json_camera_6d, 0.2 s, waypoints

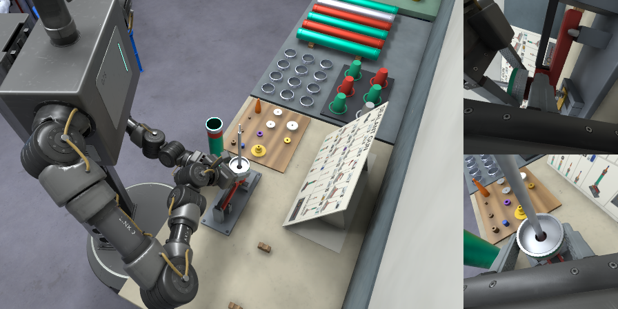R 22 40 1188, 64 -12 76, 65 61 -45, 66. L -21 75 1211, 89 36 -28, 2 58 82, 0. Base. Camera 1109, -2 -58 -82
{"right": {"position": [0.022, 0.040, 1.188], "rotation": [0.408, -0.787, -0.462, 0.654, 0.606, -0.453], "gripper": 0.066}, "left": {"position": [-0.021, 0.075, 1.211], "rotation": [-0.461, 0.730, -0.505, 0.023, 0.579, 0.815], "gripper": 0.000}, "base": [0.000, 0.000, 0.000]}

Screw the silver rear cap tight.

{"right": {"position": [0.021, 0.041, 1.187], "rotation": [0.408, -0.791, -0.456, 0.663, 0.601, -0.447], "gripper": 0.072}, "left": {"position": [-0.021, 0.074, 1.211], "rotation": [-0.461, 0.730, -0.505, 0.023, 0.578, 0.815], "gripper": 0.000}, "base": [0.000, 0.000, 0.000]}
